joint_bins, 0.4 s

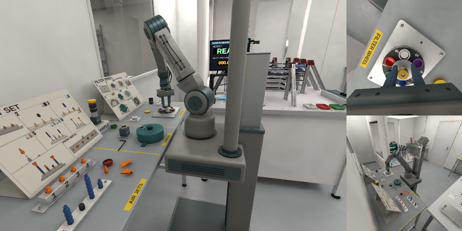R joints 12 32 -47 119 34 43 -31, 333 -336 57, 0 -1 -100, 76 65 -1, 32. Torso joints 513. Base. Camera -36 757 420, 26 -90 -35, -96 -27 -5

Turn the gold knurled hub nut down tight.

132 128 129 128 128 128 125 71 128 128 128 128
